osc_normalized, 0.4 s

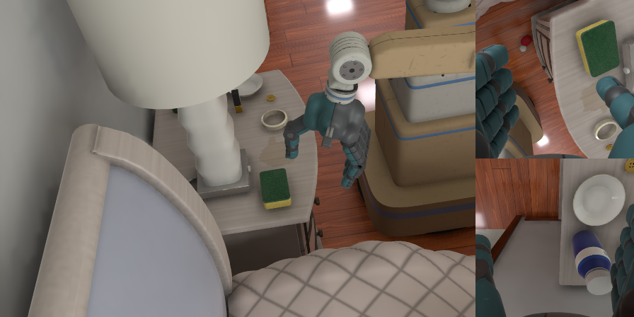R 634 7 178, 0 0 -100, 0 100 0, 156, tips 0 -96 181, 43 93 184, 14 93 184, -14 93 184, -43 93 184. L 454 532 122, 24 -3 -97, 91 -33 24, 104, tips 0 67 181, 43 -63 184, 14 -63 184, -14 -63 184, -43 -63 184. Camera 537 1290 947, 9 -69 -72, -98 6 -18

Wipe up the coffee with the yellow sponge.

done
